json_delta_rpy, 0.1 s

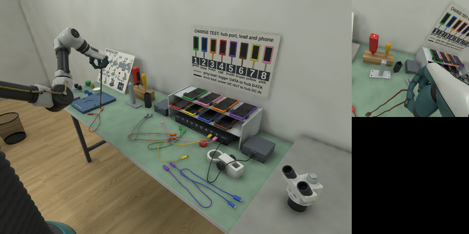R 494 -552 1076, 19 3 -98, 17 -99 0, 0, tips 17 39 107, 19 51 108, 7 45 63, -10 43 56, -22 42 51. Base. Camera -686 -744 1442, 84 -15 -52, -20 -98 -4

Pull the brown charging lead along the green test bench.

{"arm": {"position": {"x": -8.3, "y": -14.7, "z": 0.1}, "rotation": {"roll": -0.4, "pitch": 1.7, "yaw": 1.1}}}
